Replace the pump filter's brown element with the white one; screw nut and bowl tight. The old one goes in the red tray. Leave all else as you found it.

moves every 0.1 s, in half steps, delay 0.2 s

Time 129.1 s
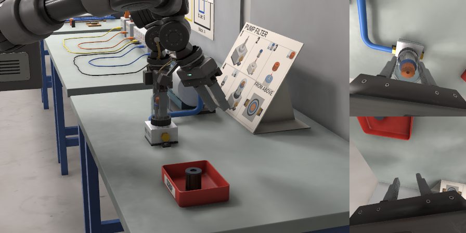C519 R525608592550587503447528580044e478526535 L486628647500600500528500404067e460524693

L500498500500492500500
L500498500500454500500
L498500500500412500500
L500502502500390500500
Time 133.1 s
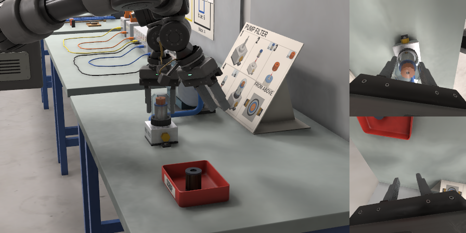C519 R525608593550587503447528580044e478526535 L487628647500600500406500533057e463531698

L494500499500616500500e493480488
L492500498500616500500e497494495
L492500498500616500500e499498498
L492500498500616500500e500502498
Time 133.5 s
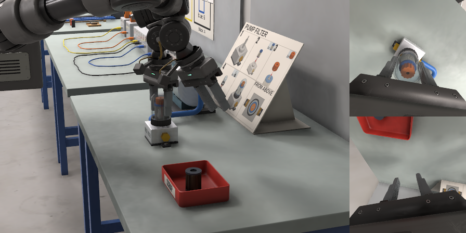C519 R525608592550587503447528580044e478526535 L487628647500600500458500591057e462528696

L492500498500618500500e500500498
L492500500500616500500e500500500
L492500500500616500500e500500500
L494500501500616500500e498496500
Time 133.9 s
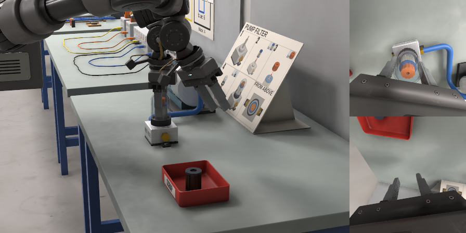C519 R525608592550587503447528580044e478526535 L487628647500600500537500593057e462528696

L494500501500616500500e500500500
L494500501500614500500e501502504
L494500501500616500500e501502502
L494500501498616500500e501500504
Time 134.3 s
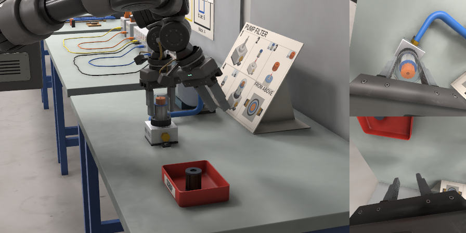C519 R525608592550587503447528580044e478526535 L486628647500600500592500539057e462528695

L494500501498614500500e500498502
L496500501498616500500e500498502
L496500501498616500500e501500504
L496500501498602500500e501500504
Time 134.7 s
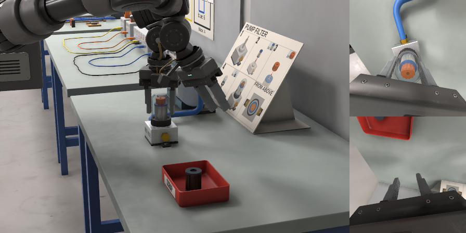C519 R525608592550587503447528580044e478526535 L486628647500600500592500460057e461527695

L496500501498588500500
L496500501498584500500
L496500501498578500500
L494500501500558502500
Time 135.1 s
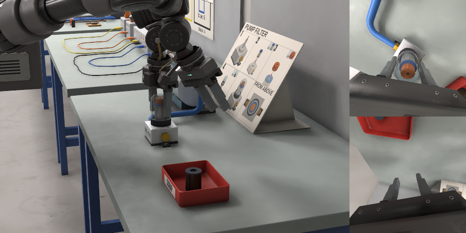C519 R525608592550587503447528580044e478526535 L486628647500600500546500411058e461526695

hold
hold
hold
L498500501500510500519
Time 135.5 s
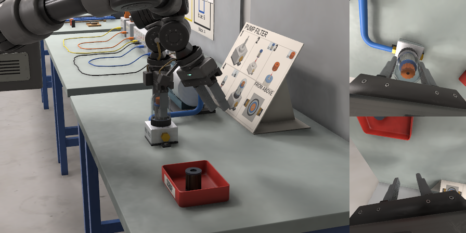C519 R525608592550587503447528580044e478526535 L486628647500600500533500406057e460525694

hold
hold
hold
hold
